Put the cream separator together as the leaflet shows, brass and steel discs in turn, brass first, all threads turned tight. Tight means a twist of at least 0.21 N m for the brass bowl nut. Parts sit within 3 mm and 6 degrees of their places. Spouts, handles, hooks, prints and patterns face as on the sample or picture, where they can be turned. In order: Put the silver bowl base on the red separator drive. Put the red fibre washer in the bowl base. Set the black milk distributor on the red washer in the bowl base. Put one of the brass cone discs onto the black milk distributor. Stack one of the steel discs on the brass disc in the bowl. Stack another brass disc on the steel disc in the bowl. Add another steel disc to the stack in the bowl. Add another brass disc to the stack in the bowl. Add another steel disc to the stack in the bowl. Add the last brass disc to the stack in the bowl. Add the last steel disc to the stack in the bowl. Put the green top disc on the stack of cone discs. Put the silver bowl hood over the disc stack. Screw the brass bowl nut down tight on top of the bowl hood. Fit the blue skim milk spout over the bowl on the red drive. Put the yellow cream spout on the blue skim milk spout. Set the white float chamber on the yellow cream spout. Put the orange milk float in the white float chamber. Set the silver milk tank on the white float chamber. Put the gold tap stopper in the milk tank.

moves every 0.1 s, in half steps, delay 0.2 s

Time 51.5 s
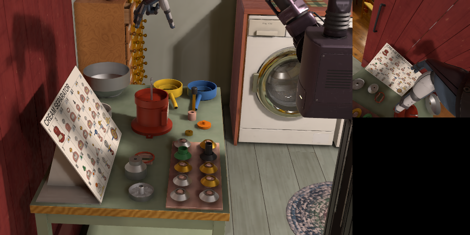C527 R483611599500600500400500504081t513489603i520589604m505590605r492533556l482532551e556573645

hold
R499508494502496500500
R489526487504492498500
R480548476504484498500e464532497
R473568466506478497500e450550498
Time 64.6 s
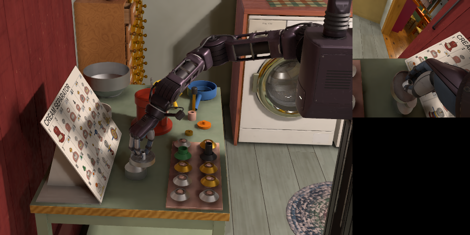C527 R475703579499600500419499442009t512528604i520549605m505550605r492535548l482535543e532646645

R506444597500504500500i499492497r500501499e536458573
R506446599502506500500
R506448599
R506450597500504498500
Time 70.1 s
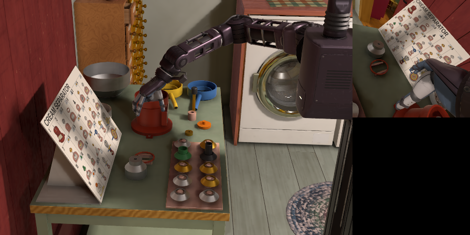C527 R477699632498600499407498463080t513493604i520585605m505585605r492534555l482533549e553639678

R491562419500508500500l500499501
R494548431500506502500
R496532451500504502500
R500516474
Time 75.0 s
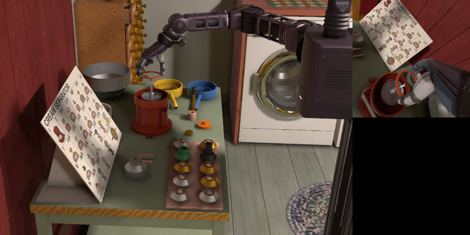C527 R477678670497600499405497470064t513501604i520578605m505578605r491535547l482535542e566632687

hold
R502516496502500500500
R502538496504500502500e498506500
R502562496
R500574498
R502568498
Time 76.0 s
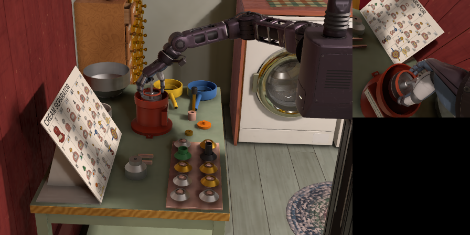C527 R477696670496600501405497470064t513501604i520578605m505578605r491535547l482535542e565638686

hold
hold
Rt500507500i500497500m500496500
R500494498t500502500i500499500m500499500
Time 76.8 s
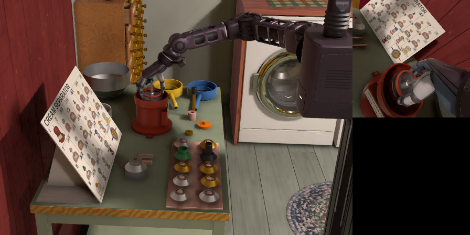C527 R477695670496600501405497470066t514500605i520578605m504578605r491536547l482535542e565638686

R540468413502476498500t499497500m501504500r500499503l500499502
R552492406500474498500r500498506l501498505e511492507
R560512409500474498500l500499502e513498507
R566522413498474498500r500500503l501498503e515504507
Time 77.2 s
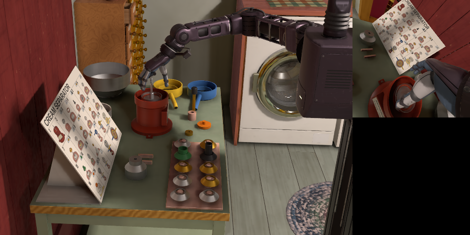C527 R482685659497600501409498459078t513494605i520584605m504584605r491535549l481534544e567634688

R571530418498474498500r500500502l501499502e515506507
R575534420500474498500r500500502
R575536426500474498500l500500501
R576540428498474498500l500500501
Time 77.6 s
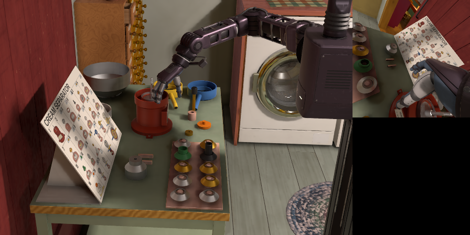C527 R495689641498600500418498442078t513494605i520584605m505584605r492534554l482532548e570634689

R576540428498474498500
R574540428500474498500l500501501
R574540428500474498500
R570538430500476498500
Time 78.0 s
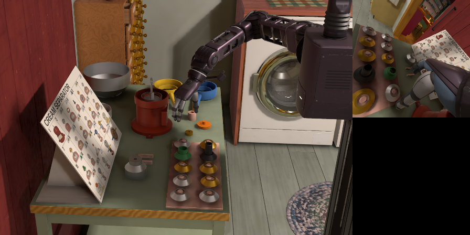C527 R511697626498600500430499428078t513494605i520584605m505584605r492534555l482532549e572638689

R555528441500480498500
R538518457498486498500
R522510476
R509504493500498500500
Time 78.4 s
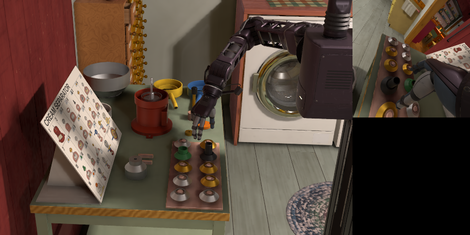C527 R524705612499600500443500418078t513494605i520584605m505584605r492534555l482533550e569643687

hold
hold
hold
hold
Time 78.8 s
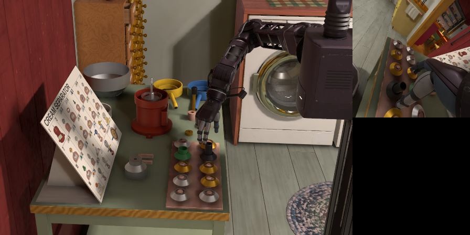C527 R527706609500600500446500416078t513494605i520584605m505584605r492534555l482533550e568645686

hold
R498500498
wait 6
R502518498t500512500i500488500m500488500
R502536498
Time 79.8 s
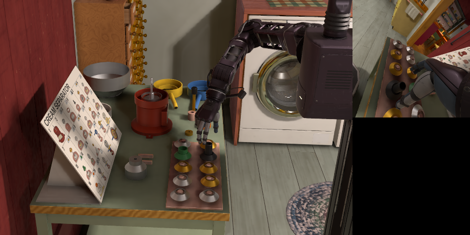C527 R527706609500600500446500416078t513494605i520584605m505584605r492534555l482533550e568644686

R502544498i500489500m500488500
R502538498t500509500i500489500m500489500
R502524498t500509500i500495500m500495500
Rt500504500i500495500m500495500
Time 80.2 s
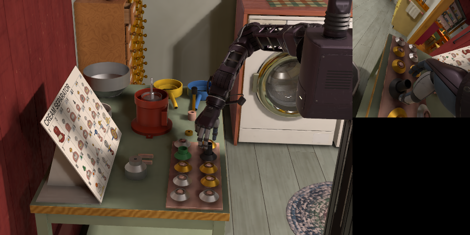C527 R527713609500600500446500416053t513506605i520571605m505571605r492534555l482533550e568647686

Rt500503500
hold
Rt500503500i500495500m500495500
Rt500511500i500488500m500488500
Rt500512500i500491500
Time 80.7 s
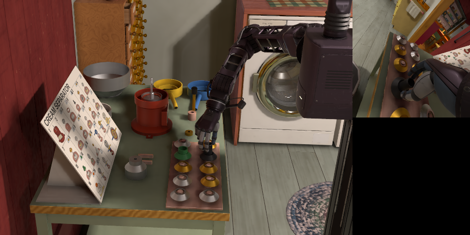C527 R527715609500600500446500416039t513513605i520564606m505564605r492534555l482533550e568649685

Rt500505500i500494500m500494500
Rt500503499
Rt500505498i499497499m500497498
Rt501510497i499495498m500495497r500500498l500500498
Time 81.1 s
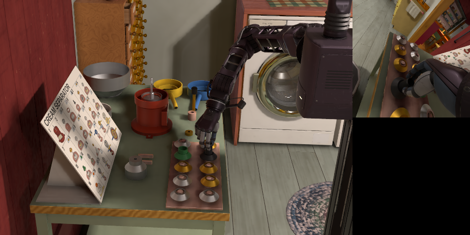C527 R527715609500600500446500416021t513521605i520554606m505555606r492534555l482533550e568649685

Rt501512497i499494498m500494497l501500498
R500496498t500509498i499495499m500495499r500500497l501500498
R500476500t500507498i499497499m500496499l501500498
R496450504500502500500r500500498e503468510
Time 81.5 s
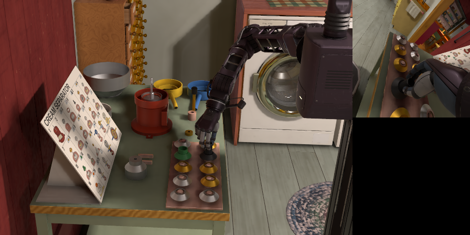C527 R527715609500600500446500416018t513523604i520553605m505554605r492534553l482533548e568649685

R478432526500508500500r500500498l500500498
R458426549500514500500i500497499r500500498l500500498
R444428567500518500500
R442434571500520500500r500501498l500501498
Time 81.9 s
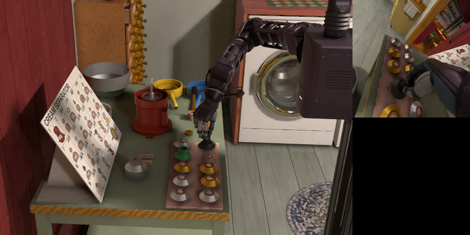C527 R524705613500600500443500418018t513523604i520553605m505554605r492534551l482533546e569643687

R437436575500520500500
R438438573500518500500
R435438575502518500500
R437438575502520500500t500508498r500501499l500501499
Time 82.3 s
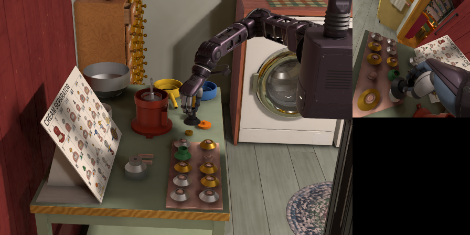C527 R511691629500600499432499427018t513523604i520553605m505554605r492534549l482534544e574635691

R438438573500520500500t500509498i499496499m500495498
R438438573500518500500t501510498m500494498r500501499
R435442575502518500500t501511498i499495499
R435448577502520500500
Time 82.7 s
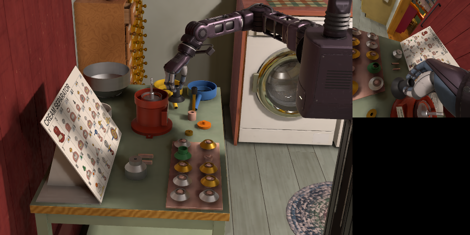C527 R498678645500600499423500437018t513523604i520553605m506554605r492535548l482535543e574632691

R431456580502520502500
R433470579502518502500r499501499
R446494564502516500500
R462510545502512500500
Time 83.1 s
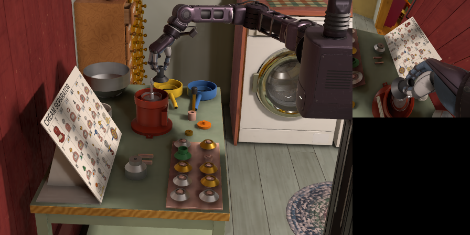C527 R484668662500600499415500448018t513523605i520553605m506554605r492536548l482535543e569629689

R482512523
R496506506
Rt500509498i500496499m499495498
Rt500507498i500497499e502490502
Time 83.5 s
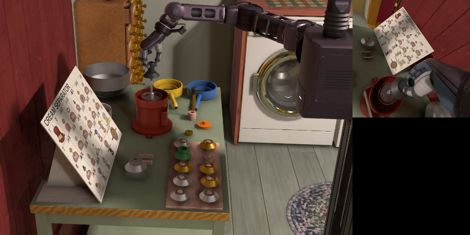C527 R477669670500600500411500453018t513523605i520553605m506554605r491536547l482535543e563630685

R502498498
hold
Ri499498499m500496498
hold
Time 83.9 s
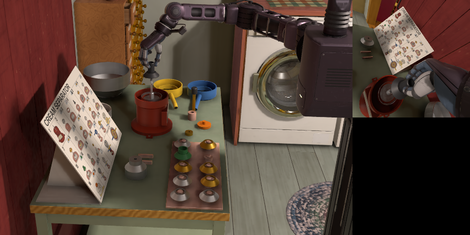C527 R477669670500600500412500453018t513523604i520553605m505554605r491536547l482535543e563628685

hold
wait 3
R502496496
hold
hold
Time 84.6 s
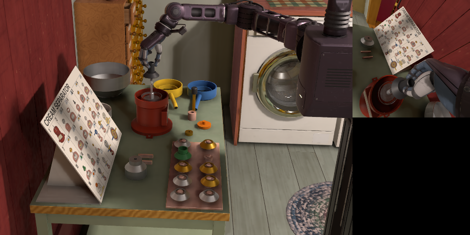C527 R477669670500600500411500453018t513523604i520553605m505554605r491536547l482535543e563628685

hold
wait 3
R502522496
R502546496
R502570496
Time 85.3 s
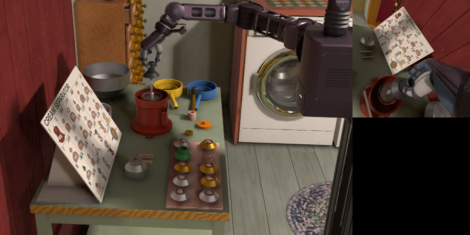C527 R477669670500600500411500453018t513523604i520553605m505554605r491536547l482535543e563628685

R502580498
R502568498
R502548498
R502532496
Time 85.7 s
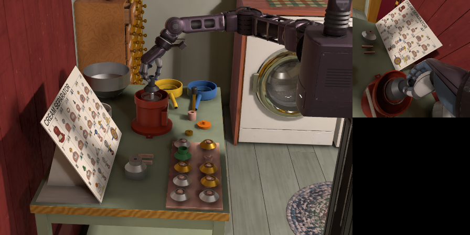C527 R477684670500600500412500453018t513523604i520553605m505554605r491536547l482535543e563633685

R502526496
R500514498
hold
hold
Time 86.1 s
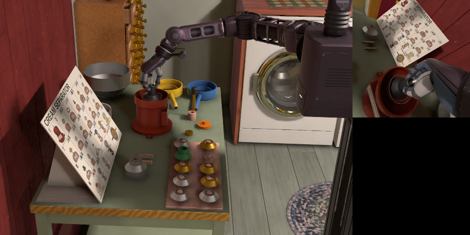C527 R477691670500600500412500453018t513523604i520553605m505554605r491536547l482535543e563637685

hold
R502496498t500504499i500499500m500498499
R502492498t500499500i500499500m500499500
R502474498t500498500i500502500m500502500
R507458491t500496500i500504500m500504500e505480506
R529468464500496500500t500490500i500512500m500512500r500500501l500500501e521480516
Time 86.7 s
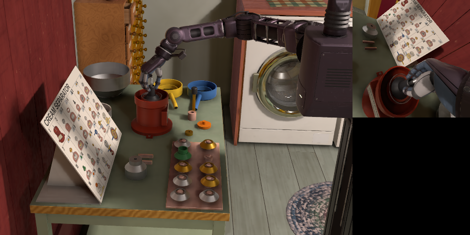C527 R477691670500600500411500453019t513522604i520554605m505554605r491536547l482535543e562637685

R554490434500494500500t500479500i500522500m500522500r500498505l500500503e538486523
R569516424500494500500i500521500m500520500r500499503l500499503e544494524
R575532426498492500500r500499505l501498504
R578544432498492500500r500499504l500499503
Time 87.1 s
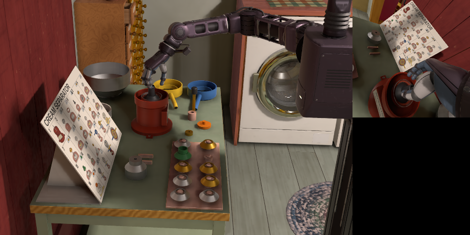C527 R483686663500600500413500452043t513511605i520566605m505567605r491536549l481535544e567634687

R580550439498492500500l500500501
R581554441500492500500l500500501
R579554443500492500500r500500501
R579556443498492500500
